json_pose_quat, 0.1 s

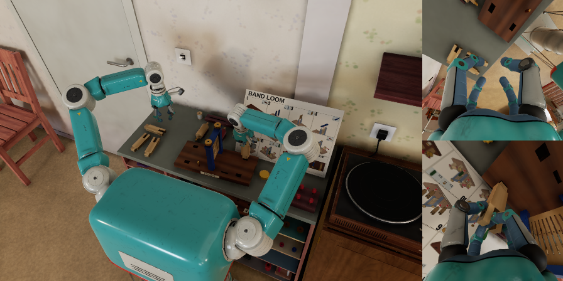R 531 -81 135, 28 -2 -96, -4 100 -4, 29, tips 0 -20 122, -11 0 103, 0 22 121, -6 0 121. L 451 254 258, 0 0 -100, -14 -99 0, 42, tips 0 27 123, 27 0 123, 0 -28 123, -28 0 123. Base. Camera -346 -400 1125, 61 34 -72, 41 -91 -8
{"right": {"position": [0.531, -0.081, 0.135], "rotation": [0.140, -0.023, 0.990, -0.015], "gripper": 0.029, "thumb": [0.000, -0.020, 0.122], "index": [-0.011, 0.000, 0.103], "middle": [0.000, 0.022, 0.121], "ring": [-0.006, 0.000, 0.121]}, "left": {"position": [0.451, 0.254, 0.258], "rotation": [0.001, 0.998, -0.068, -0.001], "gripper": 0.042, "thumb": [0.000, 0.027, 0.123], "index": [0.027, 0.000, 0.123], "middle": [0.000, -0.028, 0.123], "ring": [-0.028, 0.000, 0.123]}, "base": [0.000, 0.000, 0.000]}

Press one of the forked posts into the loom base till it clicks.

{"right": {"position": [0.531, -0.081, 0.133], "rotation": [0.146, -0.022, 0.989, -0.012], "gripper": 0.014, "thumb": [0.000, 0.014, 0.096], "index": [-0.016, 0.000, 0.100], "middle": [0.001, -0.022, 0.084], "ring": [0.032, 0.000, 0.076]}, "left": {"thumb": [0.000, 0.028, 0.123], "index": [0.028, 0.000, 0.123], "ring": [-0.027, 0.000, 0.123]}}
